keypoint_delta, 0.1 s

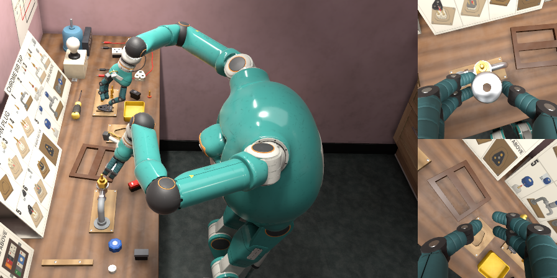R -268 1142 1489, -42 90 -8, -75 -29 59, 14, tips 0 -16 145, 12 15 147, -12 15 147. L -212 1186 1182, -42 90 10, 25 0 97, 34, tips 0 26 145, 12 -25 146, -12 -25 147. Base. Camera 1381, 6 66 75, 100 -8 0

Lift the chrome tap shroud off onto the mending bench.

R500500500503501497497499502t500500500i500501500m500501500 L533532502500500487505500516t500488497i500509498m500511497 B500500500
